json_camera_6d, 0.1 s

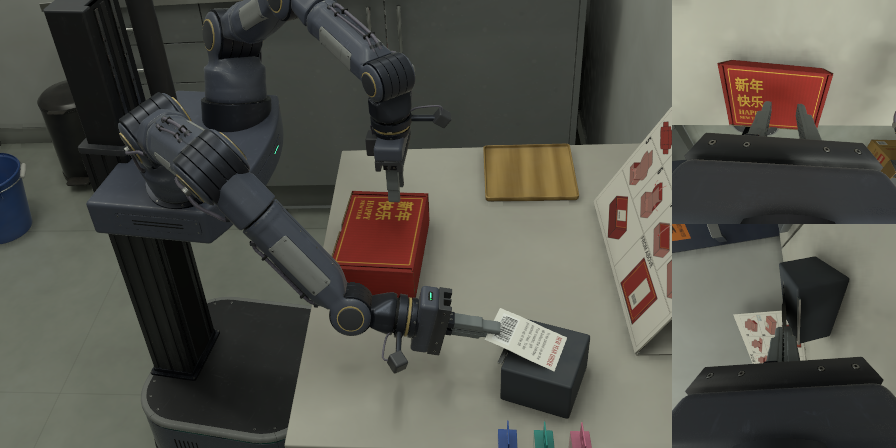R 246 167 1319, 99 14 -2, -9 72 69, 0. L 108 -65 1503, 10 78 61, -20 62 -76, 35. Base. Camera 1885, -10 -79 -61
{"right": {"position": [0.246, 0.167, 1.319], "rotation": [-0.117, 0.677, -0.727, -0.088, 0.722, 0.686], "gripper": 0.000}, "left": {"position": [0.108, -0.065, 1.503], "rotation": [0.975, 0.045, -0.219, -0.199, 0.620, -0.759], "gripper": 0.035}, "base": [0.000, 0.000, 0.000]}

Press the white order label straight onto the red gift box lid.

{"right": {"position": [0.241, 0.144, 1.301], "rotation": [-0.117, 0.676, -0.728, -0.088, 0.723, 0.685], "gripper": 0.000}, "left": {"position": [0.108, -0.065, 1.503], "rotation": [0.975, 0.045, -0.219, -0.199, 0.620, -0.759], "gripper": 0.035}, "base": [0.000, 0.000, 0.000]}
